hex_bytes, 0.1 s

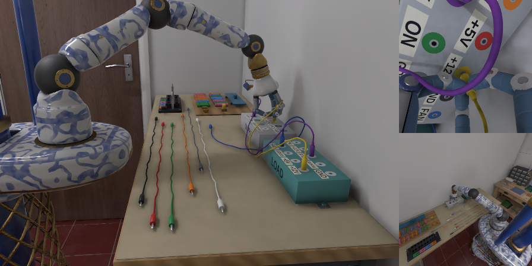R 258 288 1074, 34 94 2, 94 -34 8, 5, tips 0 -6 129, 12 6 133, -12 2 134. Base. Camera 1215, 0 31 95, 100 0 0

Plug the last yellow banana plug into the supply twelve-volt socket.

80081E7D3800800800F0F8007B280E859833827799831827800800800
